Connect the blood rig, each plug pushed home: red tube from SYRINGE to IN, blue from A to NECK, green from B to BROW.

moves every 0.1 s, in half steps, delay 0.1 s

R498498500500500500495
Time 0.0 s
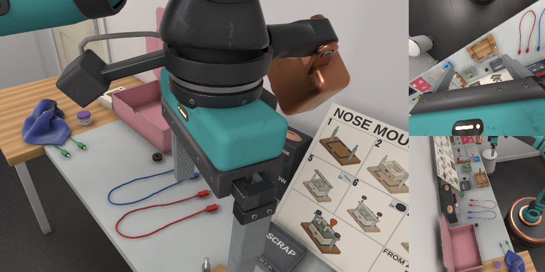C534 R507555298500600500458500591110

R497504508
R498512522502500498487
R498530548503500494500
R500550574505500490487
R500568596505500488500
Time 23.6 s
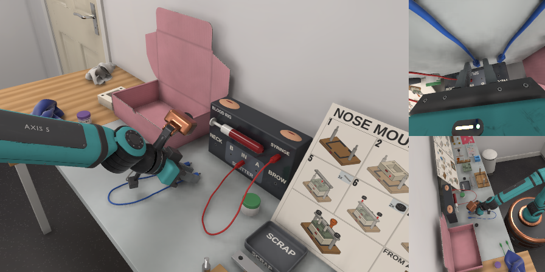C534 R502636403567564538450500587017

hold
hold
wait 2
R498484498
R496466496500498498500
R491434491502494498500
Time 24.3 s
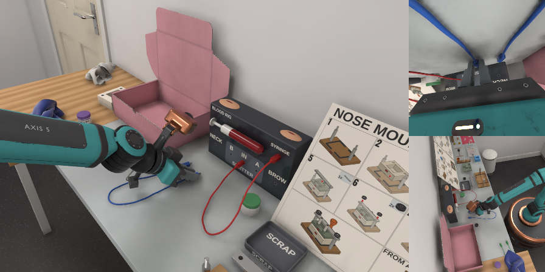C534 R502634403567564538450500587012

R493410485502492498500
R516412477502490498500
R542434470502488498500
R565460464502486498500
R575478463502486498500
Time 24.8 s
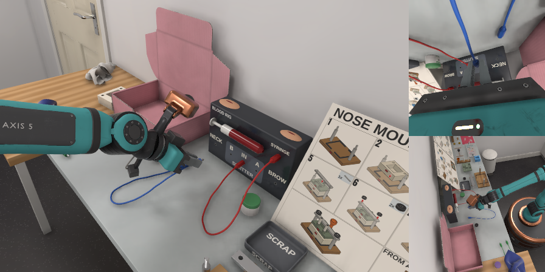C534 R506620399564563544444500583012

R579488463502486498500
R583498465502486498500
R587506466502486498500
R590516472500488498500
R583530487500490498500
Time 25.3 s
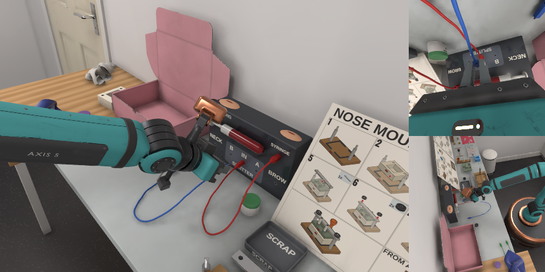C534 R524620392560562551436499577012

R575542504500492498500
R558538517
R542524520
R521508514
hold
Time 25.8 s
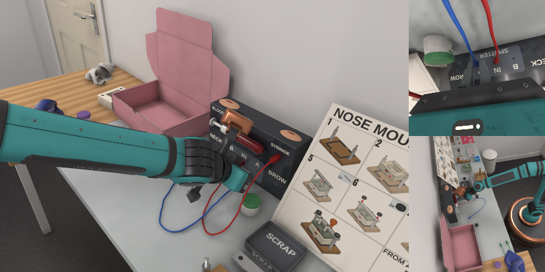C534 R536627394559561553433500574012

R500496502
hold
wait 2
R502496504
R507496507
R511496511
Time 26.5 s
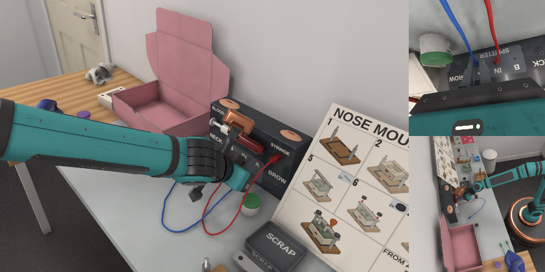C534 R537627395559561553433500574012

R511496513
R511498513
R511498513
R513496513
R513496513
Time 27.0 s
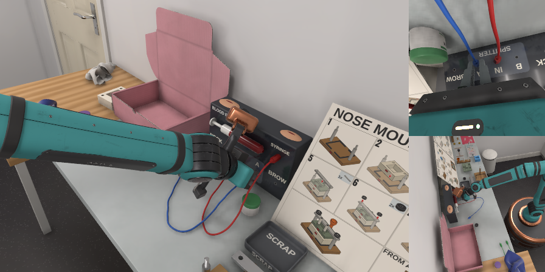C534 R539627397559562553433500574012

R511496511502498498500
hold
hold
hold
hold
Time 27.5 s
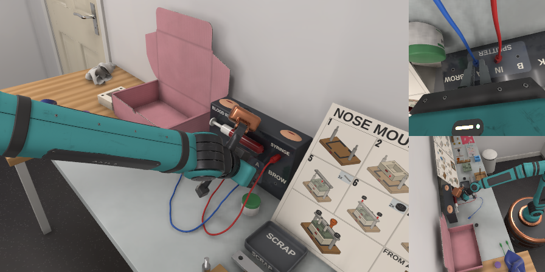C534 R540627398558562553433500574012

R500496502
R498496500
R496496498
hold
hold
R496496500500500500514
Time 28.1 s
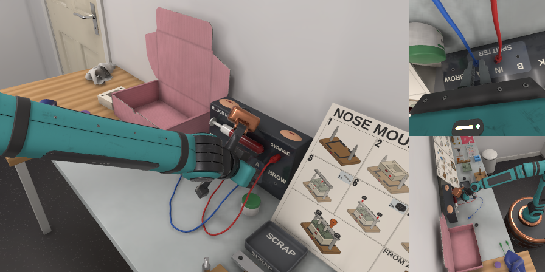C534 R540627398559561553433500574012

R496496500500500500513
R498496498
hold
R498496496
R491490491
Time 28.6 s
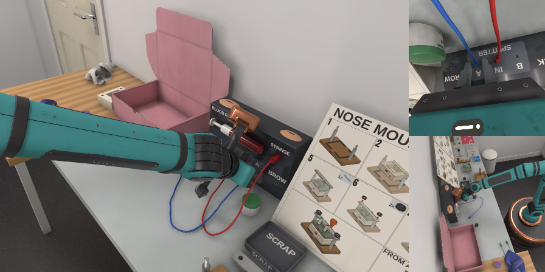C534 R540627397559561553433500574025

R479480484
R454462478500494500500
R428452480500486500500
R411456498498474500500
R403472520498464502500
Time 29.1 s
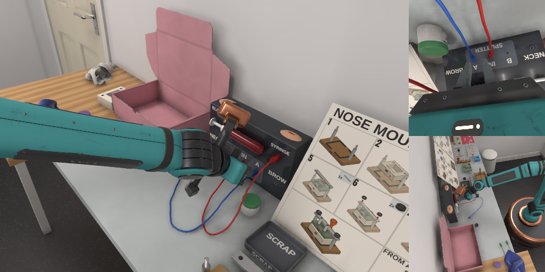C534 R530620394555561557428500569025

R403484538498458502500
R402490547498456502503
R398494547498456502500
R396504549498456502500
R398522547498456502500
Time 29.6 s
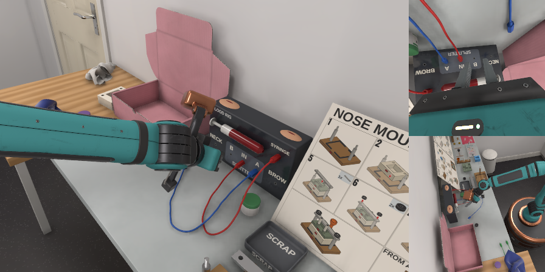C534 R509618403536563569411501545028

R402536547498460502500
R421540537500468502500
R442532525500478502500
R467520513
hold
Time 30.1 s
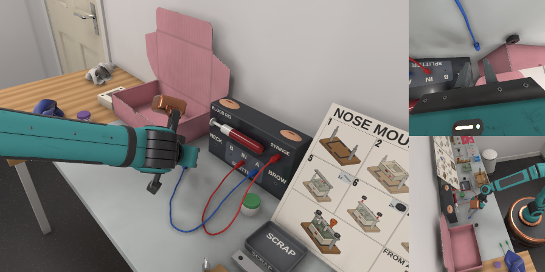C534 R494625410520563575403501525028

hold
hold
hold
R500510504500498500500
R501524510
R501538514
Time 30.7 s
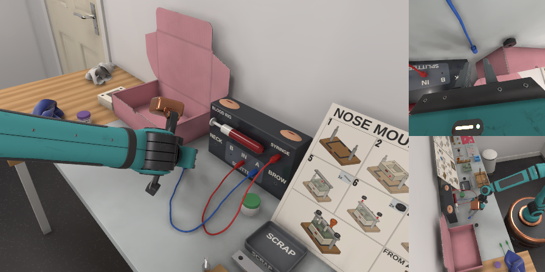C534 R494627411519563575403500524028

R502542518
R501540516
R501534514
R501522508
hold
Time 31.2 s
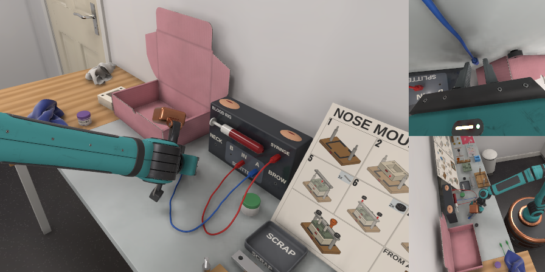C534 R494635415518563575403500524028

hold
hold
R500498498500500500472
hold
hold
hold
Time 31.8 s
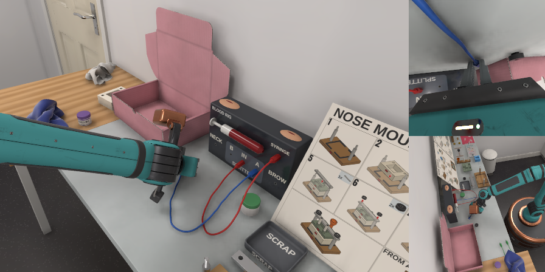C534 R494636415518563575403500524012

R498496500
hold
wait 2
R500482498
R502466500
R510446503500510500500
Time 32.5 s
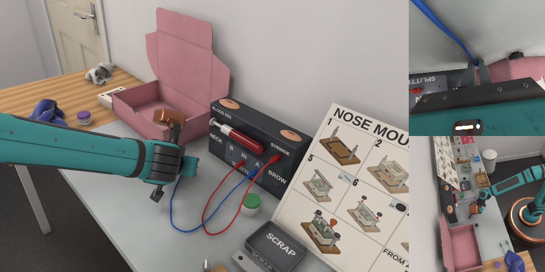C534 R494635415518564575403500524012

R517438507502522500500
R523450510502534498500
R527470508502542498500
R527490508502544498500
R527496506504546498500
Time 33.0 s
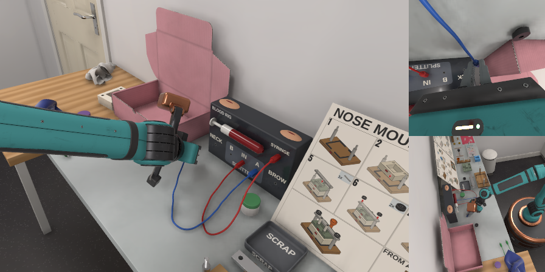C534 R499626417532563570409500542012

R522498504504542498500
R518498502502536498500
R516498503502532498500
R519498508502526498500
R523498512502524498500
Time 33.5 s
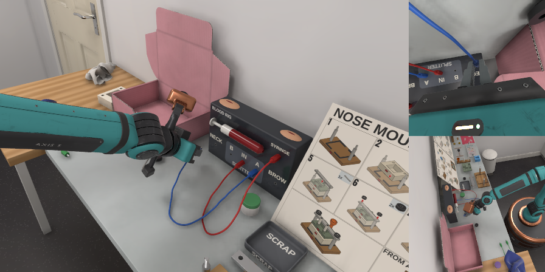C534 R503626418551562560424500565012

R525500516502520498500
R528500520502516498500
R530498523
R524498520
R515500513
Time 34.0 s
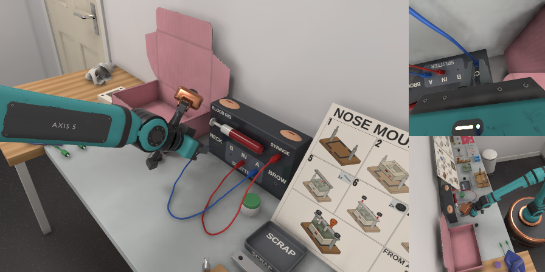C534 R509627422559561554432500574012

hold
R500496498
hold
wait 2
R502498502
R508498505
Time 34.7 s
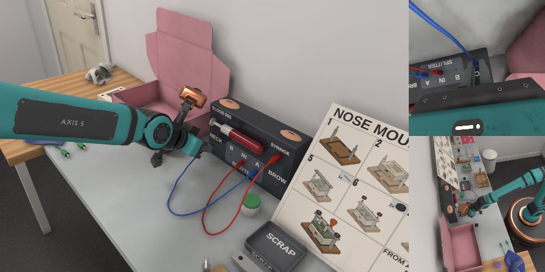C534 R511627423559560554432500574012

R513498509
R513498511
R513498511
R513496513
R513496515
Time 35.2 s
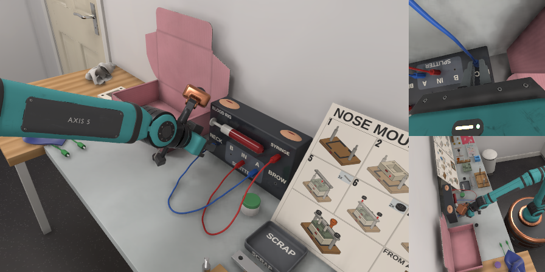C534 R513627425559561553433500574012

R515496515
R511498511
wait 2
R507498507
R502498504
R500498502
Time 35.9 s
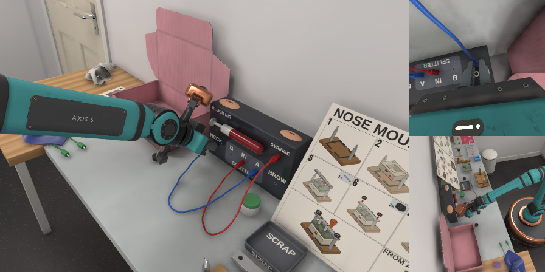C534 R514627426558562553433500574012

R498498498
hold
hold
hold
R498498500500500500514
R498498500500500500513
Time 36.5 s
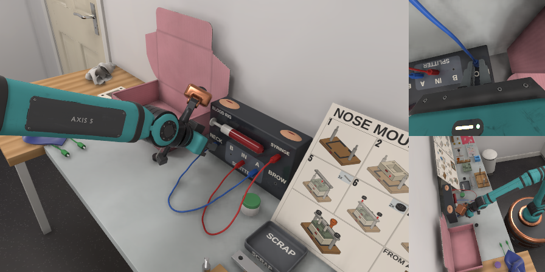C534 R514627426559561554433500574012

hold
R498496498
R491490493
R483482483
R469464471496500504500
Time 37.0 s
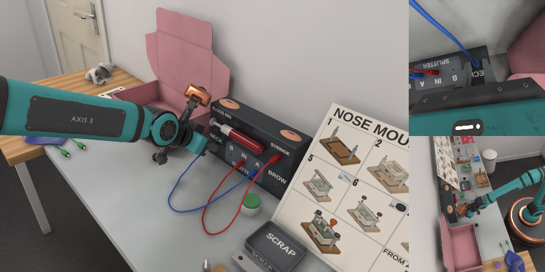C534 R513627425559561554433500574025

R454444458491500511500
R450436456484502519500
R451438462476502528500
R447446472475508532500
R436450481475516534500
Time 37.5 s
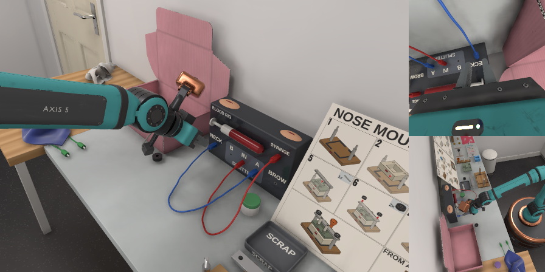C534 R504616418552572547433500574025

R419452487479526532500
R407452490480532528500
R397456493484536525500
R393458495486538523500
R391464497488542523500
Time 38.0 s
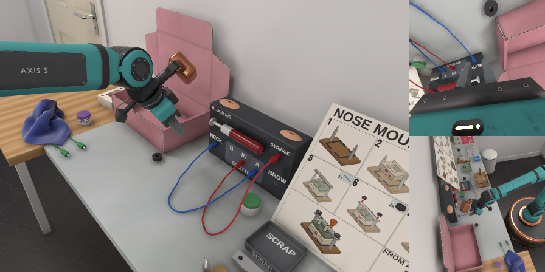C534 R487606416542587526449498586025

R390468499490542521500
R386474502492544519500
R384480504493546515500
R384486506495546510500
R384492508497548508500
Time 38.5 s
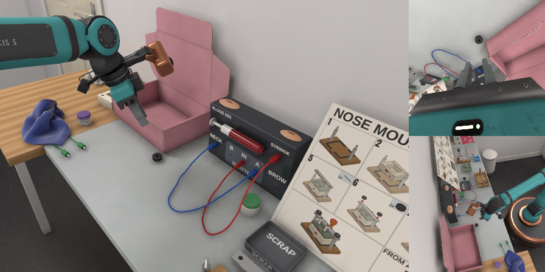C534 R463601416535593509479499598025

R384496510497548506500
R385500512498548504500
R385506512498548504500
R385512512500548502500
R387520512500548502500
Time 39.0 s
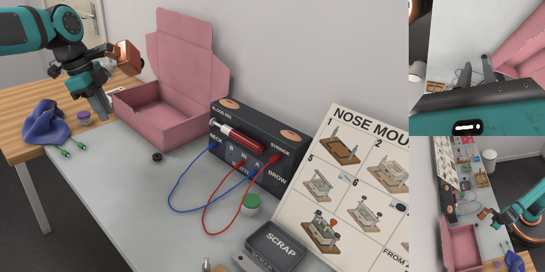C534 R439601419533594496513500599025

R387528514500548500500
R389540516498548500500
R391556519498548500500
R399574521498546498500
R407590520498542498500
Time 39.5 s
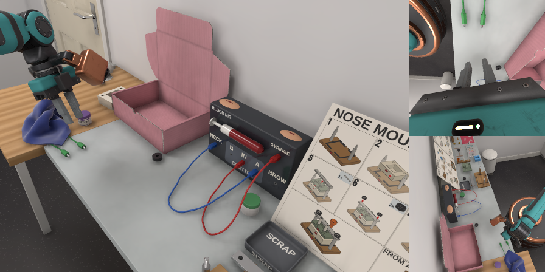C534 R416609422530594485546500589025

R423588517498536496500
R441572513498528498500
R462548507498518498500
hold
hold
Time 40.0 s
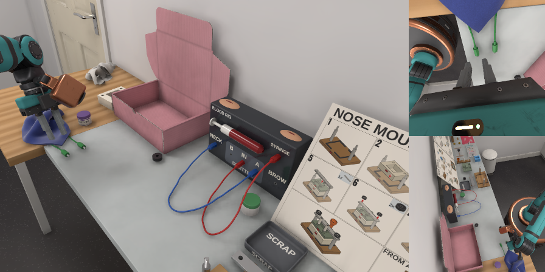C534 R403624425528593477564500576025

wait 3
R498498498
hold
hold
R506512495
R513528493
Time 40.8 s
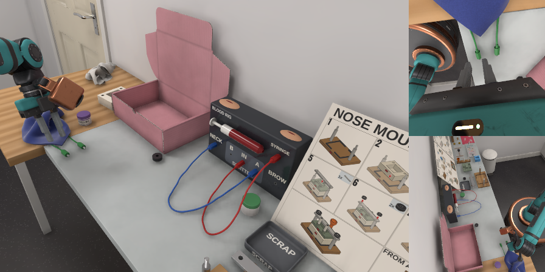C534 R402625426528593477565500576025

R517546490
R517552490
R513550491
R509542491
R503526494
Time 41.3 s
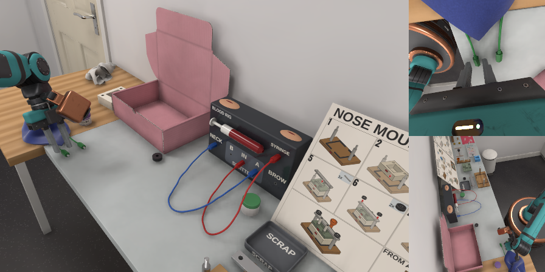C534 R406635424528593476565500576025

hold
hold
hold
R500498498500500500475
hold
hold
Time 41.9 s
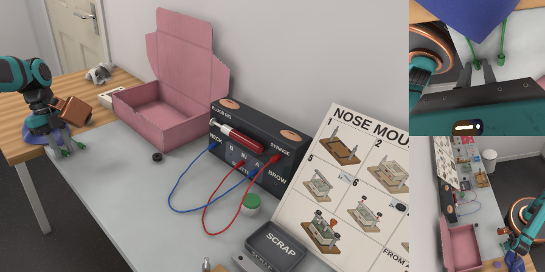C534 R406637424528593476565500576012

hold
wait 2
R509492491
R521488482
R537486467
R548486456
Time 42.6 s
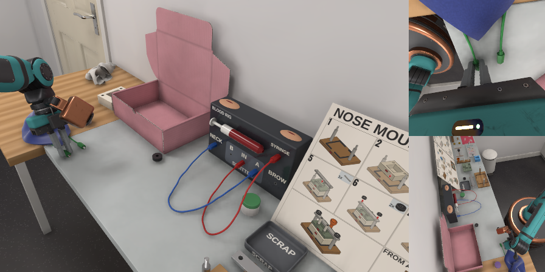C534 R409636422527593476565500576012

R558488449
R562492448
R564496448
R562498448
R560500449
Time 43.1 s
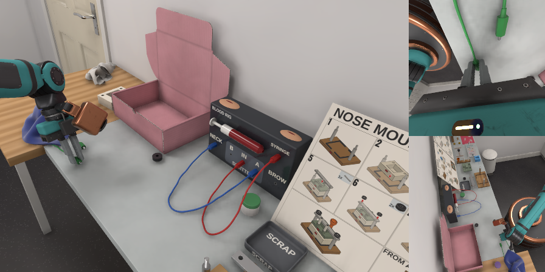C534 R422635411527593477565500576012

R554502451
R545506460
R534506471
R521506482
hold
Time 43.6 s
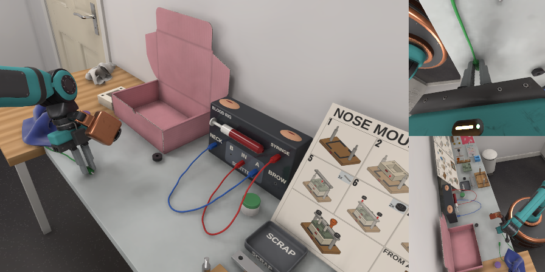C534 R431637404527593476565500576012

hold
hold
hold
hold
hold
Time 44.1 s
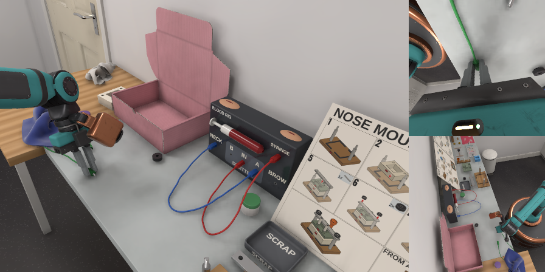C534 R431637404528593476565500576012

hold
hold
hold
hold
hold
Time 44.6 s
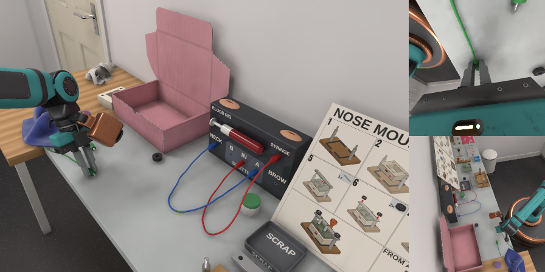C534 R431637404528593476565500576012

hold
hold
hold
hold
hold
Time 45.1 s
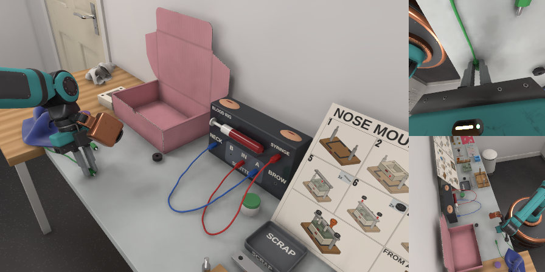C534 R431637404528593476565500576012

hold
R500498498500500500515
hold
hold
hold
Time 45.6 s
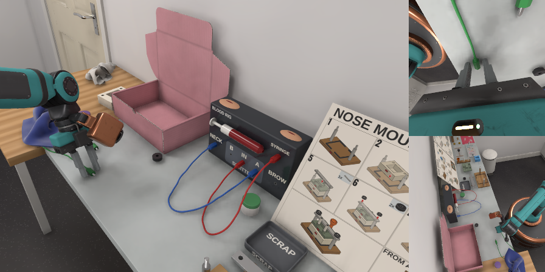C534 R431637404528593476565500576027

R498494496
R498484498
R498474498498500496500
R496470500491500489500
R494472501482500479500
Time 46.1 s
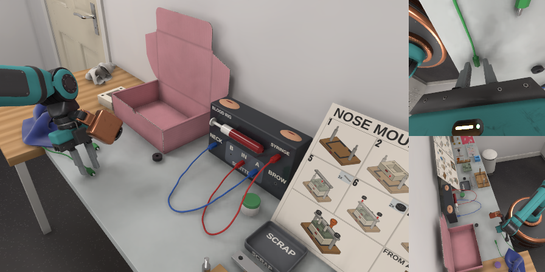C534 R431634404529592475565500576027

R492476505477500472500
R492478505475500468500
R492480505473500468500
R490480503473500468500
R490482505473500470500
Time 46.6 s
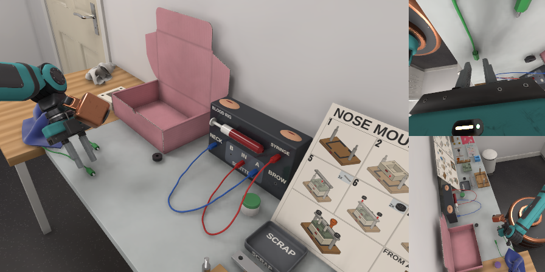C534 R430630405548578460565500576027

R490480505476500472500
R494484503480500478500
R496488500487500485500
R498492498493500491500
hold
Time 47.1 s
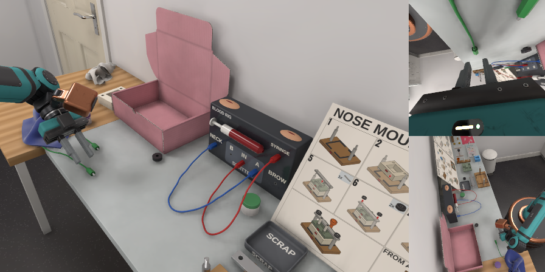C534 R428627406559564450565500576027

hold
hold
hold
R502510496500504502500
R505520494500508500500
R511534491500510500500
